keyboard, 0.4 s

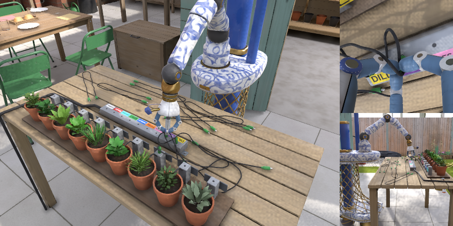R -20 668 789, -9 98 -18, 0 18 98, 3, tips 0 -4 133, 11 7 132, -11 6 132. Base. Camera 736, -1 58 81, 100 1 0

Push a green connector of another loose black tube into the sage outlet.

> d1 f3 w1 i8 l5 x3
